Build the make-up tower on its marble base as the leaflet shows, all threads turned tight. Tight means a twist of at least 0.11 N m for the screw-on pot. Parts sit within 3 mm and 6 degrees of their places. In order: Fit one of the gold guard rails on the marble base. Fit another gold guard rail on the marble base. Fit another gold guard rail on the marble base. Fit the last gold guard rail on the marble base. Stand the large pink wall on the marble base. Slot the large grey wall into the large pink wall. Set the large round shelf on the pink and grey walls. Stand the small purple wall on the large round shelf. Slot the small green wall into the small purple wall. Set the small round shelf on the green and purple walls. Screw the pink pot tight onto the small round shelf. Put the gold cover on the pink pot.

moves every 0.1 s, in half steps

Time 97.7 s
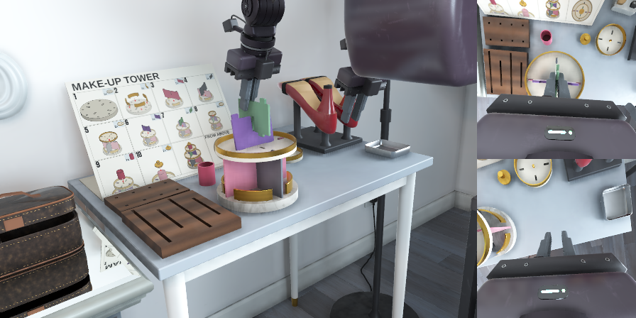C519 R565562497485594531590500544021e632465510 L503548478481594527581500558005e466448418

hold
L500510496
L500498496e504494500
L500486496
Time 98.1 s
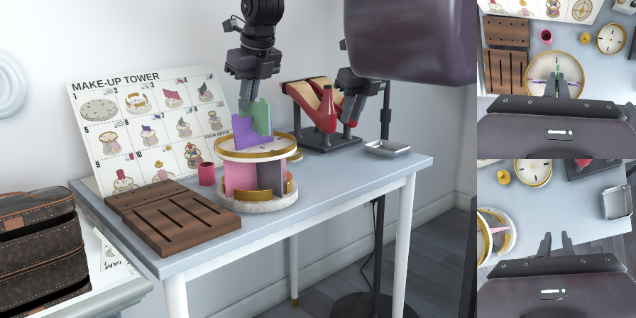C519 R565563497485594531590500544021e632465510 L503547478481595527581500558005e467447418

L500482498
hold
hold
hold
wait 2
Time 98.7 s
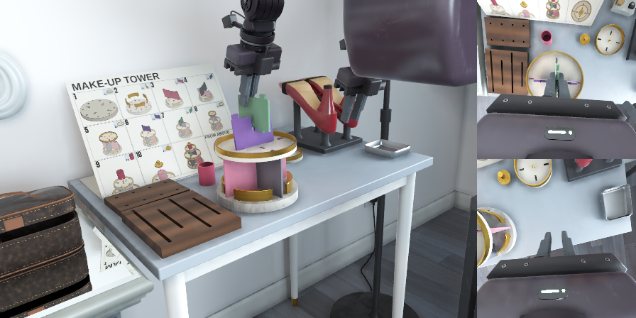C519 R565562497485594531590500544021e632465510 L503545478481595527581500558005e467446417

hold
R479490488496502506500
R456480478493502515500
R438474473490502525500
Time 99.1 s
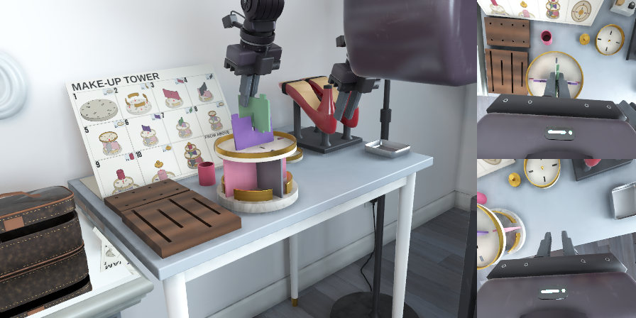C519 R558560495478593528590509542021e632465510 L503545478481595527581500558005e467446417

R430470470487502533500
R436472473489502531500
R448476476492500523500
R461484481495500516500e498498500
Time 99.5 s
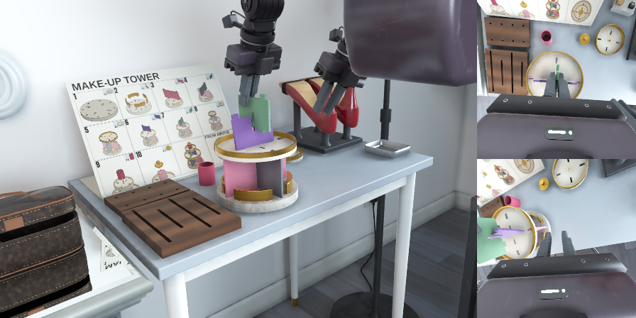C519 R546554489460589521587530540021e634468510 L503545478481595527581500558005e467446417

R475490488497500508500e492496501
R489494493
R496496496500500502500
hold
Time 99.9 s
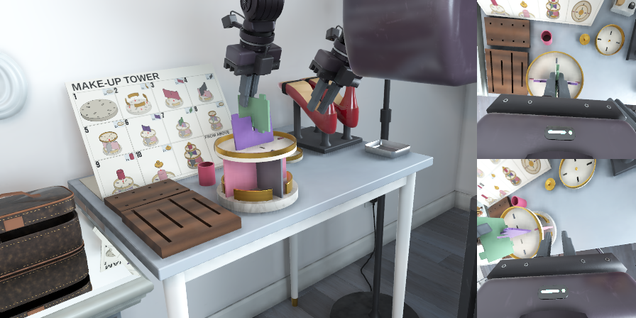C519 R543553488457588520586533540021e633467510 L503546478481595527581500558005e467446417

hold
hold
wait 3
L502500496498500500500
L502504496
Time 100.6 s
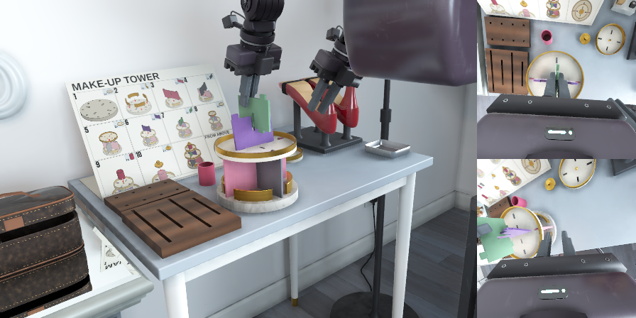C519 R543553488457588520586533540021e633467510 L503546478481595526581500558005e467446417

L502508498
L500514498
L500518498
L500514498
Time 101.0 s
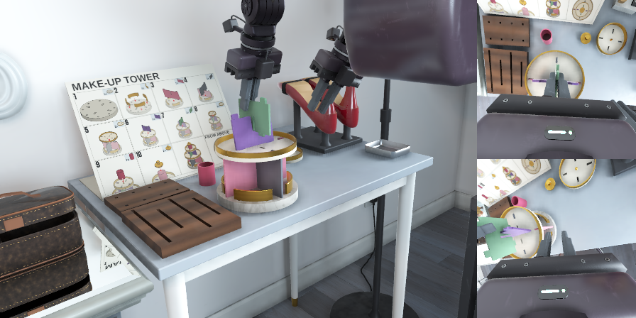C519 R543553488457588520586533540021e633467510 L504548478481595526581500558005e467447418

hold
hold
hold
L500498496
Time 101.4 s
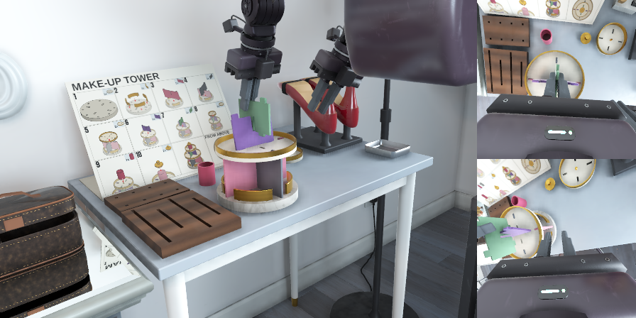C519 R543554488457588520586533540021e633467510 L504548478481595526581500558005e467447418

L500486496
L500482498
hold
hold
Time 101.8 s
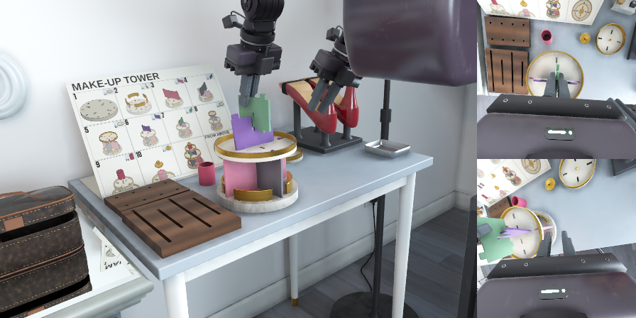C519 R543553488457588520586533540021e633467510 L504546478481595526581500558005e467446417

R502498498
hold
hold
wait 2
L500498498
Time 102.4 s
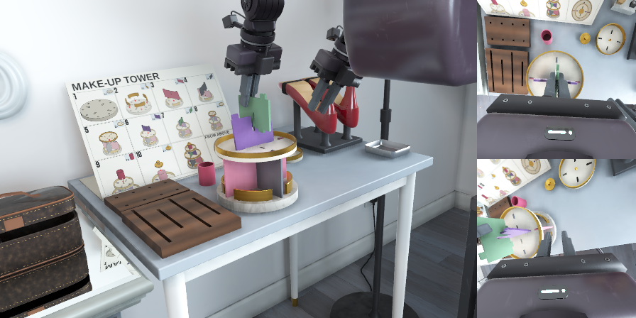C519 R543553489457588520586533540021e634467510 L504546478481595526581500558005e467446417

L500500500502498502500
L500504500
L500510498500500500500
L500516498
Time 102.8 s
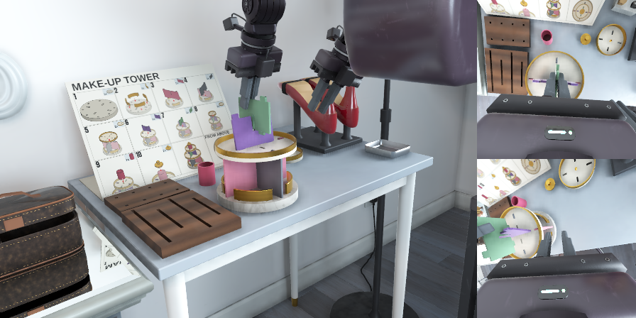C519 R543553489457588520586533540021e634467510 L503547478481595526581500559005e467447418

L500520498
L500514496
hold
hold
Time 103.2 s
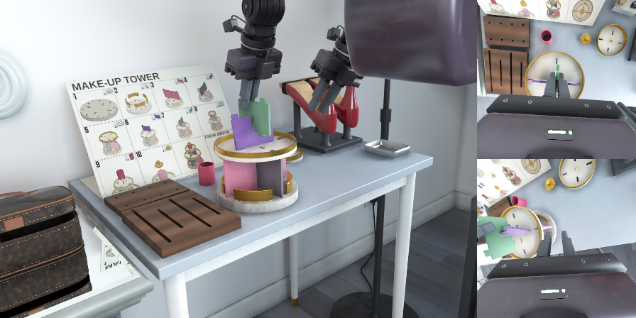C519 R543553488457588520586533540021e633467510 L503548478480594526581500559005e467448419

L500498496
L500486496
L500484498
L502490496
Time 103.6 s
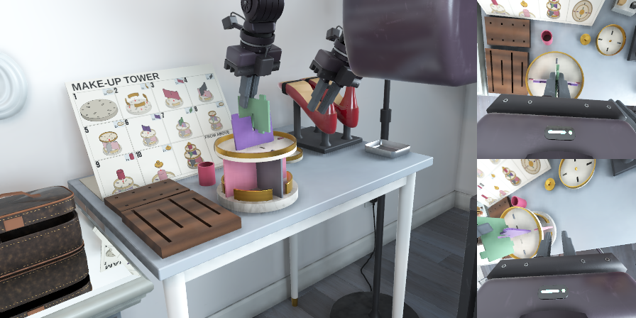C519 R543554489457588520586533540021e634467510 L503546478481595526581500559005e467447418

hold
hold
L498498504
L494500505
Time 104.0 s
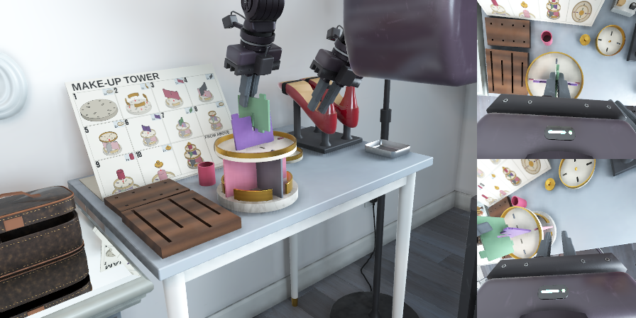C519 R543553489457588520586533540021e634467510 L503546479481595526581500559005e467447418

L496504504
L500506500
L500508498
L500510496
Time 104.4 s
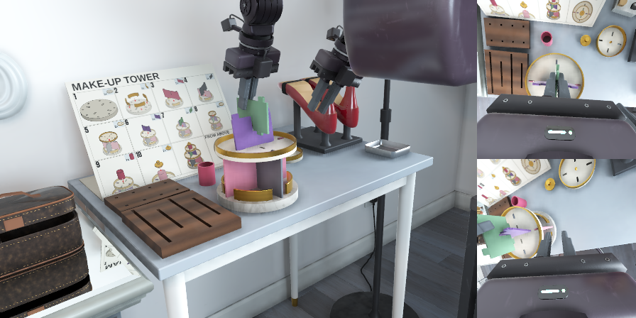C519 R543553489457588520586533540021e634467510 L502547479481595526581500559005e467448418

L502510496e503502506
L502510496e505500506
hold
L500500498
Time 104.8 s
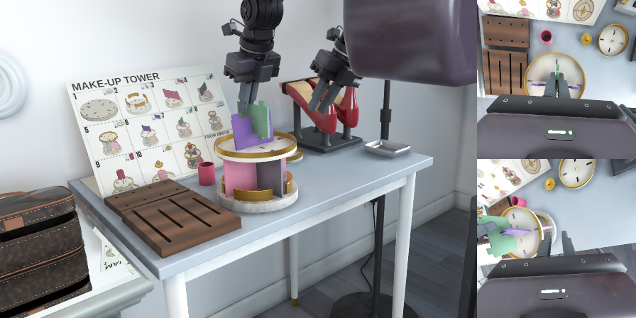C519 R543553489457588520586533540021e634467510 L503549479481595526581500559005e467448419

hold
hold
hold
L502502496
L504506494
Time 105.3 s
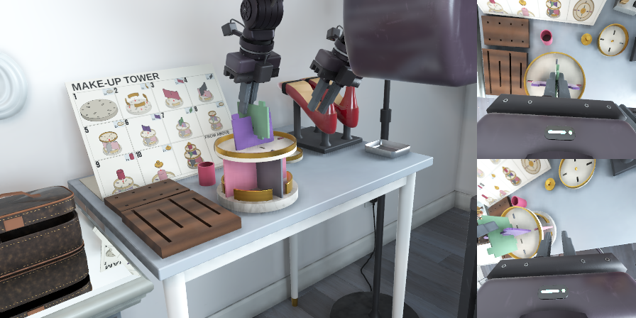C519 R543553488457588520586533540021e634467510 L503550479481595526581500559005e467448419

L505510492
L503510492
L502510494
L502510496
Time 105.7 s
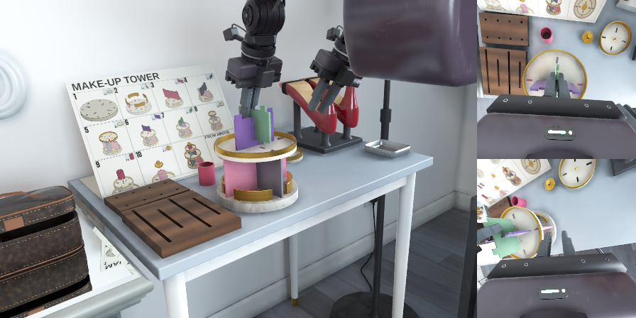C519 R543553489457588520586533540021e634467510 L503552478481595526581500559005e467449420

L500512498
L500514498
L500514498
L500512498
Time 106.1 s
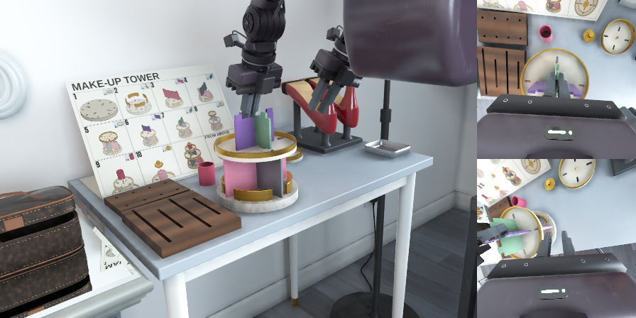C519 R543553489457588520586533540021e634467510 L503556478481595526581500559005e467451421

L500506498
L500502498
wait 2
L500498498
hold
